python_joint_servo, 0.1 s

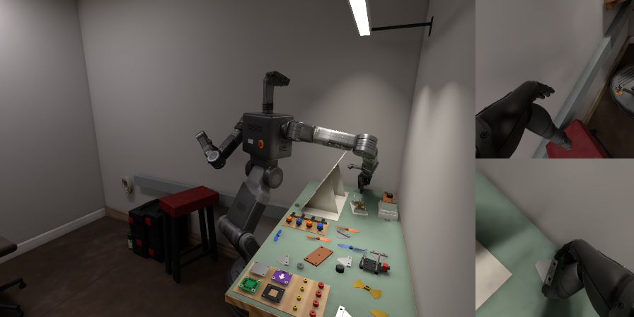R joints 76 61 -108 84 106 -25 -30, 492 -325 864, 0 0 -100, 77 64 0, 42, tips 15 8 124, 15 85 125, 6 44 74, -10 40 66, -21 39 60. L joints -47 -3 102 115 89 -103 -68, -100 492 953, 0 0 -100, -100 0 0, 96, tips 15 12 123, 21 -106 124, 4 -106 125, -13 -107 122, -28 -104 102. Torso joints 380. Base. Camera -978 -1172 1463, 52 81 -25, 84 -54 0
right.servo_j([1.327, 1.060, -1.876, 1.472, 1.850, -0.438, -0.524])
right.gripper.move(0.042)
right.move_thumb(0.015, 0.008, 0.124)
right.move_index(0.015, 0.085, 0.125)
right.move_middle(0.006, 0.044, 0.074)
right.move_ring(-0.010, 0.040, 0.066)
right.move_little(-0.021, 0.039, 0.060)
left.servo_j([-0.821, -0.051, 1.779, 2.008, 1.562, -1.799, -1.194])
left.gripper.move(0.096)
left.move_thumb(0.015, 0.012, 0.123)
left.move_index(0.021, -0.106, 0.124)
left.move_middle(0.004, -0.106, 0.125)
left.move_ring(-0.013, -0.107, 0.122)
left.move_little(-0.028, -0.104, 0.102)
torso.move(0.380)
base.move(0.000, 0.000, 0.000)

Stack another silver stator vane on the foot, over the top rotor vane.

right.servo_j([1.327, 1.059, -1.879, 1.470, 1.847, -0.440, -0.522])
right.gripper.move(0.036)
right.move_thumb(0.015, 0.011, 0.124)
right.move_index(0.015, 0.080, 0.125)
